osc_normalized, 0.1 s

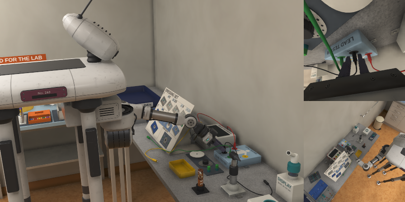R 823 184 65, 67 -33 -66, 44 90 0, 22. Base. Camera -28 -1261 836, 30 91 -29, 95 -32 -3

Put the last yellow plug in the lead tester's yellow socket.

[-0.007, 0.002, 0.012, 0.000, 0.000, 0.000, 0.60, 0.000, 0.000, 0.000]
